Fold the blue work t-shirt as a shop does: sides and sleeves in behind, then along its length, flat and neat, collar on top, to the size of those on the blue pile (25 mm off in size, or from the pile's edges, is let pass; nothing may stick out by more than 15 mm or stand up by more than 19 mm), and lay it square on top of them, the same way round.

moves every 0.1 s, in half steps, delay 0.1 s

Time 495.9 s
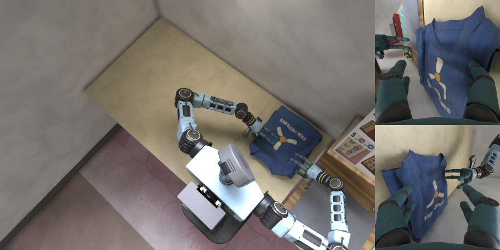C570 R601886328441555559462416539095t518444632i519555631m481556631r481444631e613837224 L569899365562558447456582537112t519566631i519434631m481434631r481566631e460854407

R466492538504504504500t500495500i500505500m500505500r500495500
R466494542504504504500e512516522
R464496542504504504500t500495500i500504500m500504500r500496500
R466498540i500503500m500503500r500497500
R470500536504504502500t500497500i500503500m500503500r500497500
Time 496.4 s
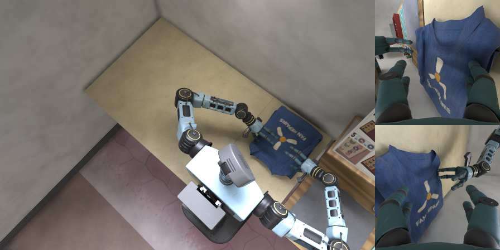C570 R595885336441551562465414537109t518437631i519562631m481562631r481438631e615840227 L569899365562558447456582537112t519566631i519434631m481434631r481566631e460854407

R476504528i500502500r500498500
R480508522t500499500i500502500m500502500r500498500 Lr500501499
R486516516500500500500
R488524514498500498500t500499500i500501500r500499500
R490530512496500496500i500501500m500501500r500499500 Lt499500500
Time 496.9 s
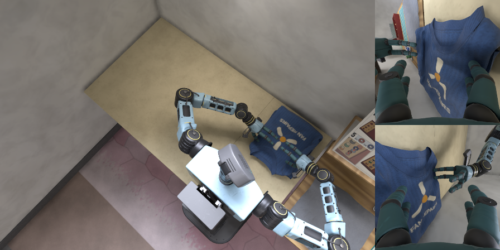C570 R591886341441550564466413537112t518435631i519565631m481565631r481435631e616843231 L569899365562558447456582537112t519566631i519434631m481434631r481566631e460854407

R492534512494500496500
R494534508494500494500 Lr500501500
R494530506
R498526502496500494500
R502520496496500494500 Lt501500500
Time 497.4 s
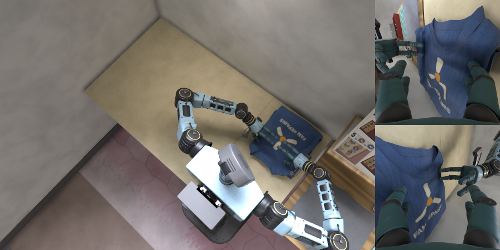C570 R590893343443554562464416539112t518434631i519566631m481566631r481434631e617847234 L569899365562557447456582537112t518566631i519434631m481434631r481566631e460854407

R508516492494498494500
R510512488
R512510488 Lr500500501
R512506486498498498500
R514504486
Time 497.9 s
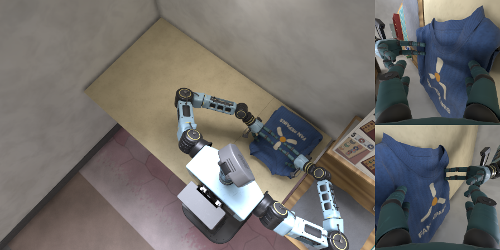C570 R592896342444557560461418541112t518434631i519566631m481566631r481434631e617847235 L569899365562557447456582537112t519566631i519434631m481434631r481566631e460854407

R514502484500498500500
R516502484500498500500
R516502484 Lr500500499
R516502486500498500500
R514502486500498500500
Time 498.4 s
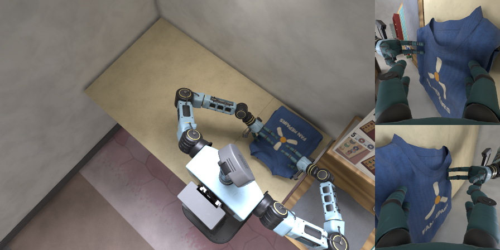C570 R595897339443557559460418541112t518435632i519566631m481566631r481434631e617846233 L569899365562557447456582537112t519566631i519434631m481434631r481565632e460854407

R512504486
R512504486t501499499
R512504488
R512506488
R510508490t500498499r500498499 Lr500502499
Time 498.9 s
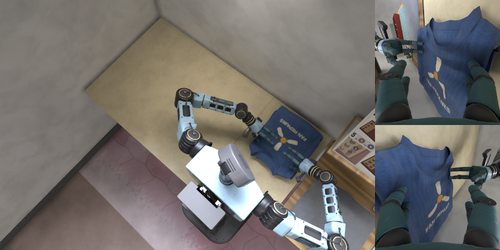C570 R597898337442557559460418541112t519435631i519566631m481566631r481435632e616845232 L569899365562557447456582537112t519565631i519434631m481434631r481565631e460854407

R508510490
R508510492r500497499 Lt499501500
R506508494r500497499
R504508494r500496499
Rt500497499
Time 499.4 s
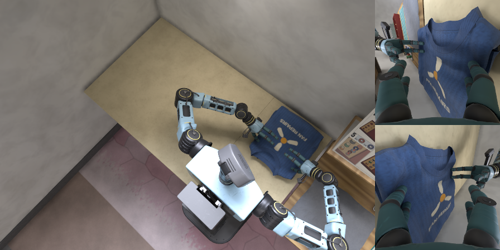C570 R599899335442557559460418541112t519435631i519566631m481566631r481436632e616845231 L569899365563557447456582537112t518565632i519434631m481434631r481565631e460854407

R500504496 Lt500502499r500503499
Rr500495498
R500502498
Lt501502499
hold
Rr500494497
R500500498
hold
Rt499497499r500494497
Rr500494497
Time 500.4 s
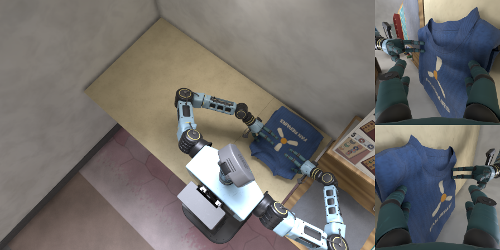C570 R599900335442557559460418541112t518434631i519566631m481566631r481435631e616846231 L569899365563557447456582537112t519566631i519434631m481434631r481566631e460854407

hold
Rt500497499 Lr500503500
Rr500494498
hold
R500502498r500494498
R500504498
R500506498 Lr500503498
R498506500t501497499
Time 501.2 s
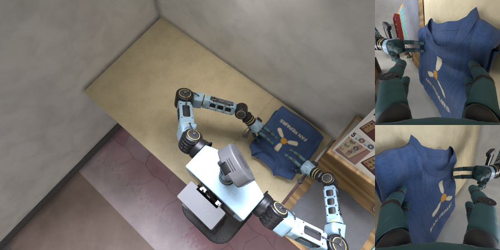C570 R599900335442557559460418541112t518434631i519566631m481566631r481434631e616846231 L569899365563557447456582537112t519566631i519434631m481434631r481566632e460854407

hold
R496504500 Lt499502499r500503498
R496502502
R494502502
R494502504 Lt500501499
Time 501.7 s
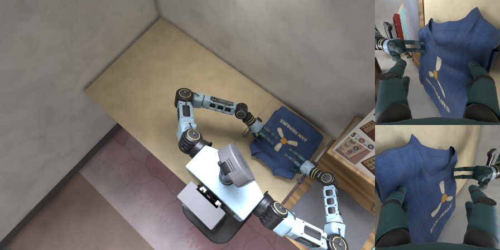C570 R599901335443557559460418541112t519434631i519566631m481566631r481434631e616846232 L569899365563557447456582537112t518566631i519434631m481434631r481566631e460854407

R492502504
R492500506 Lr500502499
R490500506
R490500506
R492502504t500498499
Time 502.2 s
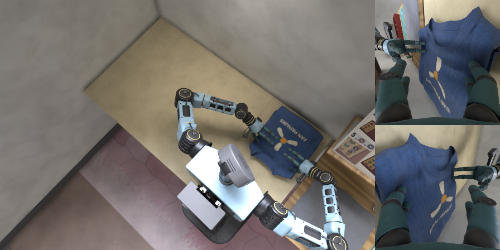C570 R598901336443557559460418541112t519433631i519566631m481566631r481433631e616847232 L569899365563557447456582537112t518566630i519434631m481434631r481566631e460854407

Rt500499499 Lt501501500
Rr500497499
hold
Rt500499499r500498499
Rr500498499 Lt500500501r500501500
Rt499500500
Rr500498499
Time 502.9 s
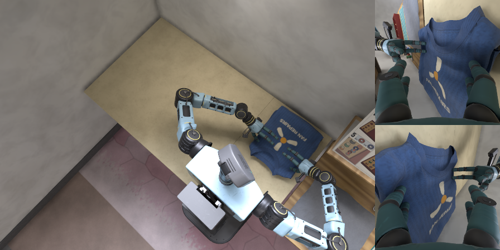C570 R598901337443558558459418541112t519433630i519566631m481566631r481433631e616847233 L569899365563557447456582537112t519566631i519434631m481434631r481566631e460854407

hold
R496496500r500498499
R498488498504500504500t500499500
R500478498506500506500 Lt500500499
R502472496508500508500t501499500
R502470496508500508500r500499500
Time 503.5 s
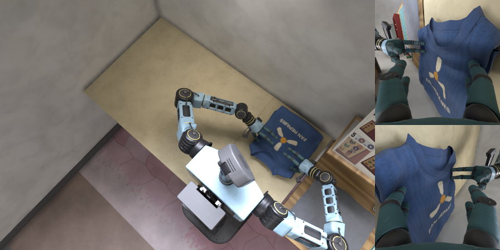C570 R598900337442557559460417540112t518434631i519566631m481566631r481433631e616846232 L569899365562557447456582537112t519566632i519434631m481434631r481566631e460854407

R504470496508502508500t501500500 Lt499501499
R504470496508502508500 Lr500501500
R506470496508502508500r500501500
R508472498508502508500
R514472498508502508500r500502500 Lt500501500r500500499
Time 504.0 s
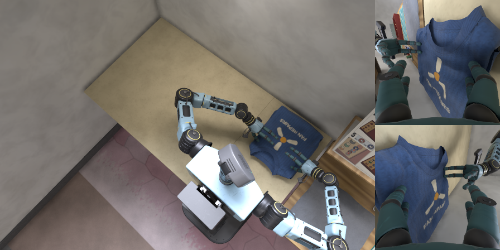C570 R599894336440550562465414536112t519434631i519566631m481566631r481432631e615845230 L569899365562557447456582537112t518566631i519434631m481434631r481566631e460854407

R520472502510504508500
R526472504510504508500
R530474508510504508500
R534478512510504508500 Lt501500500
R534480516510504508500
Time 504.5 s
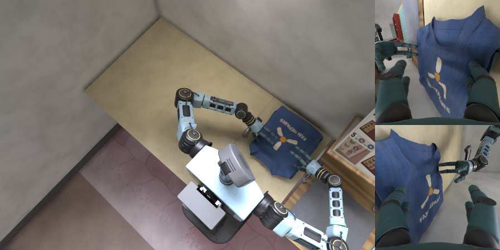C570 R603889336439543567471410532112t519434631i519566631m481566631r481434631e615844229 L569899365562557447456582537112t518567631i519434631m481434631r481566631e460854407

R534486520 Lt501500501
R534490522506502504500e510512526
R534494526504500504500 Lt500499501r500501501
R536496528 Lt500499500
R536498532502500502500
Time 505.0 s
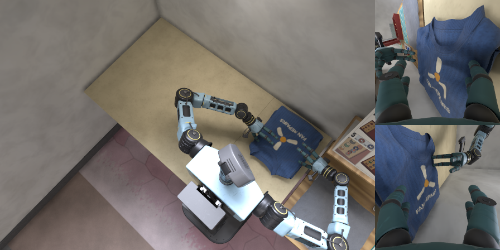C570 R610886340438537569475407528112t519434631i519566631m481566631r481434631e617846233 L569899365562558447456582537112t519566632i519434631m481434631r481566631e460854407

R538498536
R538498538
R532498534
R522498524 Lr500500499
hold
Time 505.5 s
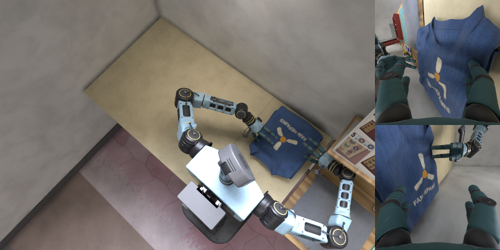C570 R618886347438536569476407527112t519434631i519566631m481566631r481434631e619851242 L569899365562558447456582537112t519566631i519434631m481434631r481566632e460854407

hold
hold
Lt499501499
hold
R496502500502500502500
R492508502504496502500
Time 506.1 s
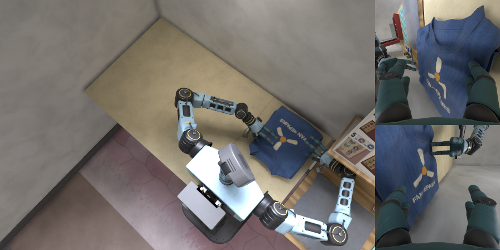C570 R619886349438536570476407527112t519434631i519566631m481566631r481434631e619851243 L569899365562557447456582537112t518566631i519434631m481434631r481566631e460854407

R490514504506494504500
R490518504506492504500
R492522504504494506500
R496522500504494504500 Lt501500500
R498522498504494504500
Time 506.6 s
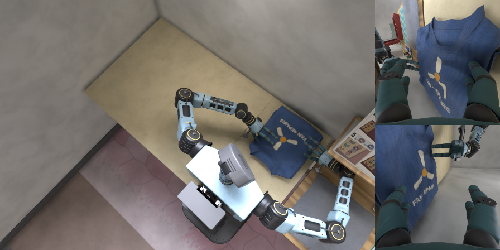C570 R618889350434532568478405523112t519434631i519566631m481566631r481434631e619854246 L569899365562557447456582537112t518566631i519434631m481434631r481566631e460854407

R502522496 Lt501500501
R502522494504496502500
R506522492502496502500
R506522492502496502500
R506522492502496502500 Lr500501500
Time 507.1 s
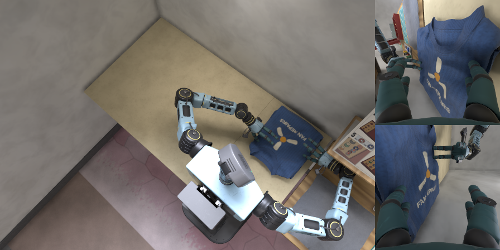C570 R619893349432529567479404520112t519434631i519566631m481566631r481434631e618857248 L569899365562557447456582537112t519566632i519434631m481434631r481566631e460854407

R504520494
R502518494
R500516496 Lt500500499
R500516498
R500516498
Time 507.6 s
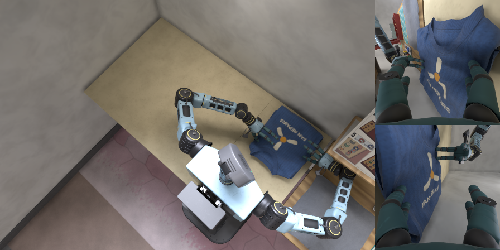C570 R620897348430528566480404519112t519434631i519566631m481566631r481435631e618859250 L569899365562557447456582537112t519566631i519434631m481434631r481566631e460854407

R498514500t499500500
R498512500r500499500 Lt499500500
R498512500
R498510498r500498500
Rr500498500
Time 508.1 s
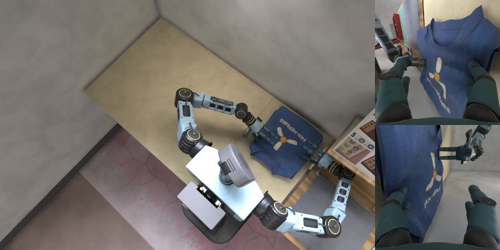C570 R620900348430528566480404519112t518435632i519566631m481566631r481436631e617860251 L569899365562557447456582537112t518566631i519434631m481434631r481566631e460854407

hold
R498502500r500497499
Rt500498499 Lt501500500
Rt501497499r500496499
hold
Rr500495498
Rt500496498
hold
Lt500501501
Rr500495498
hold
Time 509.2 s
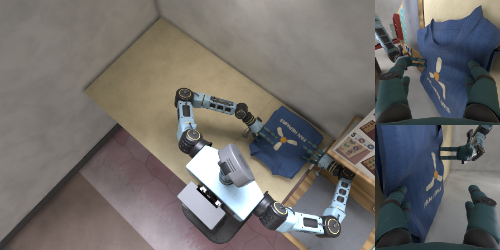C570 R620900348430528566480404519112t519434631i519566631m481566631r481435632e617861251 L569899365562557447456582537112t519566631i519434631m481434631r481566631e460854407

hold
Rr500496498 Lt500500499r500500499
Lr500500499
Lr500501500
Rr500495497 Lr500501500
hold
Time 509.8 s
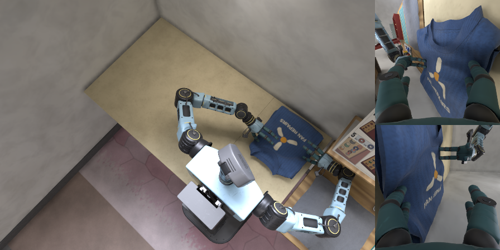C570 R620900348430528566480404519112t519434631i519566631m481566631r481434631e617861251 L569899365562557447456582537112t519566631i519434631m481434631r481566631e460854407

hold
Rt500497499 Lt499500500
hold
hold
Rr500496499
hold
hold
Lt501500500
hold
hold
Rt500497500
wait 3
Rt500498498
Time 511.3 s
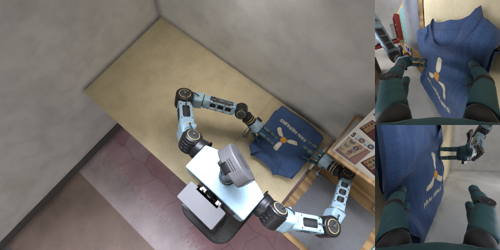C570 R620900348430528566480404519112t519434632i519566631m481566631r481434631e617861251 L569899365562557447456582537112t519566631i519434631m481434631r481566631e460854407

hold
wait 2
R498504500
R496506500
R496508500
R496510500 Lt500501500
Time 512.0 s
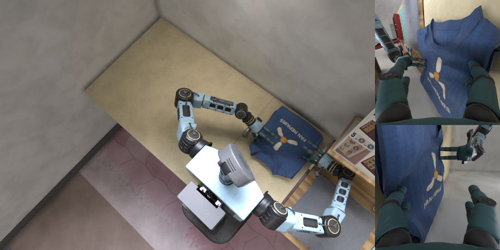C570 R620900348430528566480404519112t519434631i519566631m481566631r481434631e617861251 L569899365562557447456582537112t519566631i519434631m481434631r481566631e460854407

R496510500
R496510500t499496498
hold
R498508500500500502500
hold
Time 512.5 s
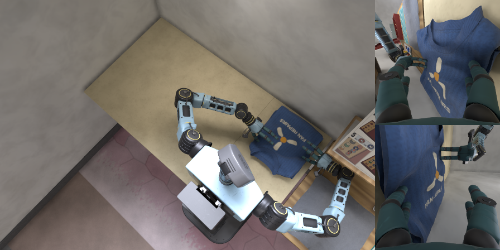C570 R620901348430528566479404519112t518436631i519566631m481566631r481436632e617861252 L569899365562557447456582537112t519566631i519434631m481434631r481566631e460854407

Rt500494498r500493497 Lt500500499
hold
Rt501493498r500492497 Lr500501500
Rr500491496
Rt501493497 Lt499500500
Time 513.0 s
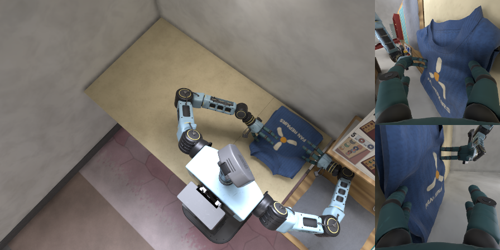C570 R620902348430528566480404519112t518435632i519566631m481566631r481436632e617861252 L569899365562557447456582537112t519566630i519434631m481434631r481566631e460854407

Rr500491496
Rt500493497r500491496
Rt500492497r500490496 Lt500500501
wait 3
Rt500493496 Lt501500500
Rr500490495
hold
hold
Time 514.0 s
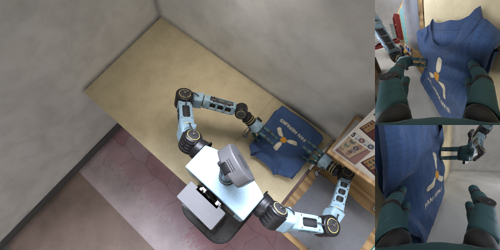C570 R620902348430528566480404519112t519434631i519566631m481566631r481435631e617861252 L569899365562557447456582537112t519566632i519434631m481434631r481566631e460854407

hold
Lt500501499r500500499
hold
hold
Rr500490496
Rt500493498 Lr500501500
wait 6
Lt499500500
Rt500494496r500490495
hold
R498506500 Lt500500501r500501500
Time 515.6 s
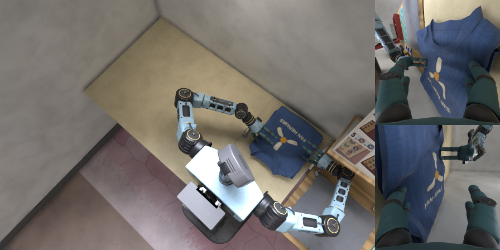C570 R620901348430528566480404519112t519434632i519566631m481566631r481434631e617861252 L569899365562557447456582537112t518566631i519434631m481434631r481566631e460854407

R496502500
R496498502
R496496502
R494496502
R494498502t501495498 Lt501500499
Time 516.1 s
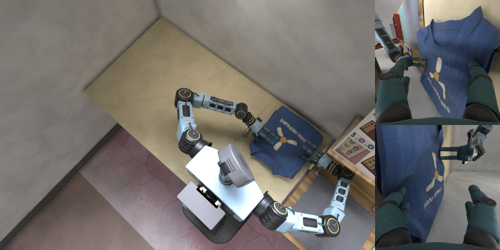C570 R619901348430528566480404519112t518433630i519566631m481566631r481433631e617861252 L569899365562557447456582537112t518566632i519434631m481434631r481566631e460854407

R492500502t501495499r500492496
R492500504t501496499r500493497
R492502504t500497500r500494497
R490502506t500498500r500495498
R490502506t500499500r500496498
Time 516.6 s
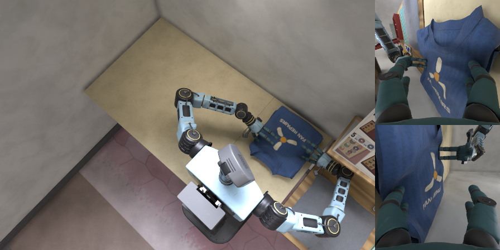C570 R619900349430528566480404519112t519431630i519566631m481566631r481431630e617861252 L569899365562557447456582537112t519566631i519434631m481434631r481566631e460854407

R488502508t500500499r500497499
R488502508t500500499 Lt500501500
Rr500498499
Rt500499500r500498499
Rt500499500r500498499
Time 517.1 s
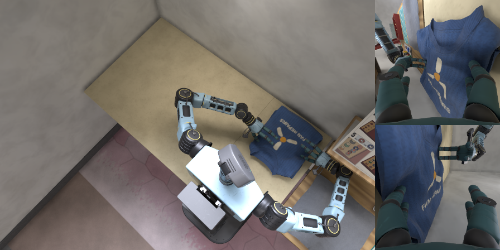C570 R617900350430528566480404519112t519433630i519566631m481566631r481432630e617861252 L569899365562558447456582537112t519566631i519434631m481434631r481566631e460854407

Rr500498499
Rt500499500 Lt499500500
Rt500500499r500498499 Lr500500499
Rr500498499 Lt499499500
Rt500499499
Lr500500501
hold
Lt501500500
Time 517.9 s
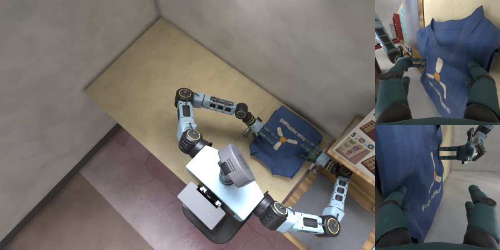C570 R617900350430528566480404519112t519434631i519566631m481566631r481434631e617861252 L569899365562558447456582537112t518565631i519434631m481434631r481566631e460854407

hold
Lr500500499
hold
Rr500498499
Rt500498500
Lt500501501
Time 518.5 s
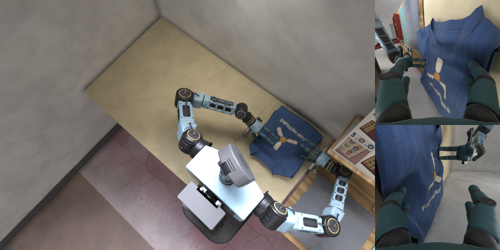C570 R617900350430528566480404519112t519434631i519566631m481566631r481434631e617861252 L569899365562558447456582537112t519565631i519434631m481434631r481565631e460854407

hold
hold
Rr500497500 Lr500501500
Lt500500499
hold
R496490500t500499499 Lt500500499
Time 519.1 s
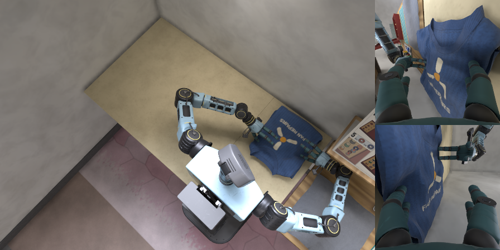C570 R617900350430528566480404519112t519434631i519566631m481566631r481434631e617861252 L569899365562558447456582537112t519566632i519434631m481434631r481566631e460854407

R496478500
R496470502
R496466502r500498498
R498466502 Lr500500501
R500466500500502500500r500500499
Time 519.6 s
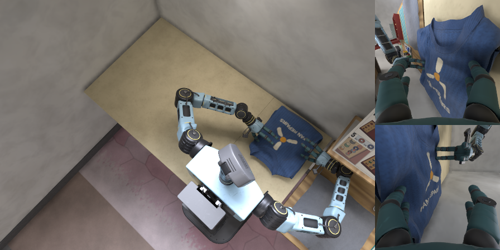C570 R617897350430528566480404519112t518433631i519566631m481566631r481432631e617860251 L569899365562557447456582537112t519566631i519434631m481434631r481566631e460854407

R500468500t500501500r500502500
R500470500500504500500r500502501
R504472502500504500500
R508474506500506500500 Lr500500499
R516476512500510500500
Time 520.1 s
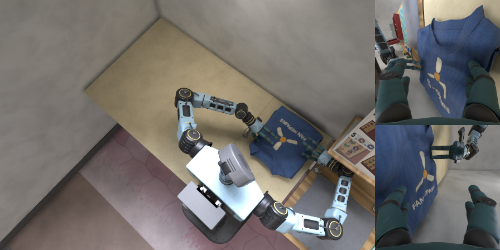C570 R617891351431528567480404520112t518434631i519566631m481566631r481433631e618858249 L569899365562557447456582537112t519566631i519434631m481434631r481566632e460854407

R520478518500512498500
R524482522500514498500
R526486524498514498500
R526490522498514498500
R526492522498514498500
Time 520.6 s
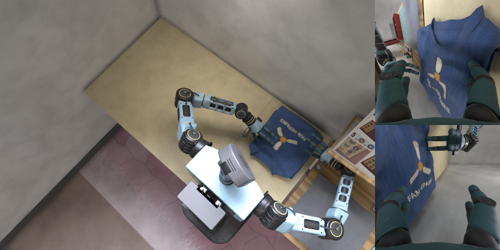C570 R622887354437529572481404521112t518434631i519566631m481566631r481434631e618857249 L569899365562557447456582537112t519566631i519434631m481434631r481566631e460854407

R526494522498514498500
R526496524498514498500
R526496526498514498500 Lt499500500
R526498526500514498500
R518498518
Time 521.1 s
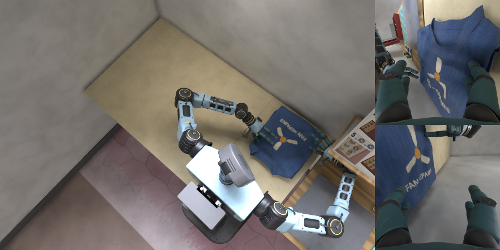C570 R627886359444530577482405525112t518434631i519566631m481566631r481434631e619857252 L569899365562558447456582537112t519566631i519434631m481434631r481566631e460854407

R510498510500506500500 Lr500501500
hold
Lt501499500
hold
Lt501500500
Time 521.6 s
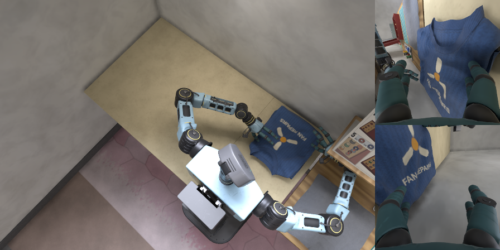C570 R630886362447531579483405526112t518434631i519566631m481566631r481434631e619857253 L569899365562557447456582537112t519565631i519434631m481434631r481566631e460854407

hold
R500498502
R506498508500498500500
R514500518
R518500522
R518500526500496500500
R518500524
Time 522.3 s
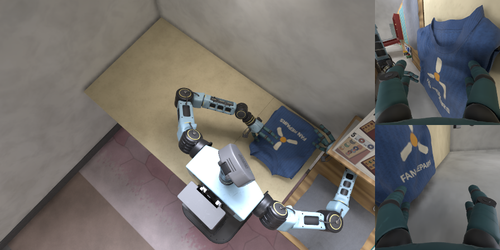C570 R633886364447530579483405525112t518434631i519566631m481566631r481434631e619858257 L569899365562558447456582537112t519566631i519434631m481434631r481566631e460854407

R516502520e504494544
R514502518500498498500
R510502514
R506502510500498498500 Lr500500499
R504502506500498500500
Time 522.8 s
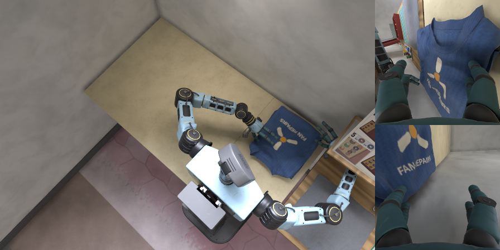C570 R636887368445531578482405525112t518434631i519566631m481566631r481434631e620857265 L569899365562557447456582537112t519566631i519434631m481434631r481566631e460854407

R502508504
R500512502500498500500
R500518502
R500522500502498500500 Lr500501500
R500526500 Lt499501500
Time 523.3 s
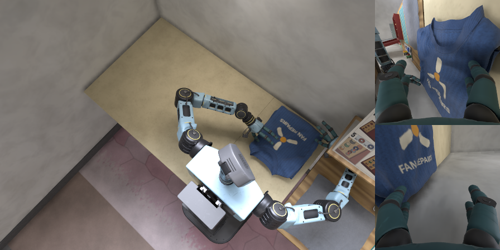C570 R636889369444531577482405525112t518434631i519566631m481566631r481434631e619858268 L569899365562557447456582537112t519566631i519434631m481434631r481566630e460854407

R498526500
R496526500 Lr500500501
R498524500502500502500
R496522500
R496520500 Lt501500500
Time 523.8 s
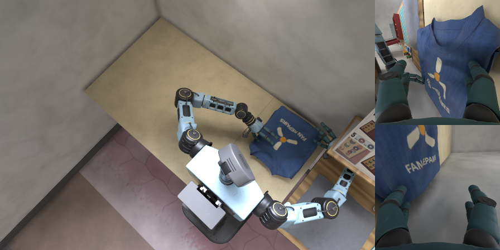C570 R637894369443529577483404523112t518434631i519566631m481566631r481434631e618860271 L569899365562557447456582537112t518566631i519434631m481434631r481566631e460854407

R496520500
R496518500
R496518500
R496518500502500500500
R496518500t500500501 Lt500499500r500501499
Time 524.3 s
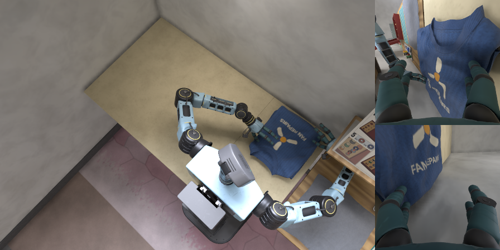C570 R636898370443529577483404523112t518434631i519566631m481566631r481434631e617861273 L569899365562557447456582537112t519566631i519434631m481434631r481566632e460854407

R496516500
R496510500t500499500
hold
Rt500497499
Rr500497499 Lt500501500
Rt500496499r500496498
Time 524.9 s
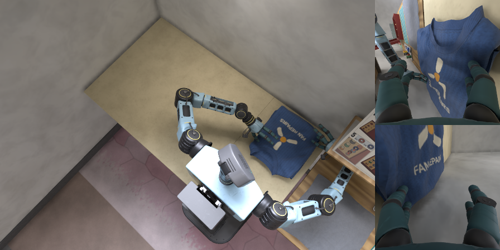C570 R636900370443528577483404522112t518436632i519566631m481566631r481436632e616862275 L569899365562557447456582537112t519566631i519434631m481434631r481566631e460854407

hold
Rt500496498r500495498
Rr500495498
Rr500495498
R496504500t501496498r500495498
R496508500
Rr500495498
R496508500t500496498
R496506500500500502500t500495498r500494498
Lt500500499
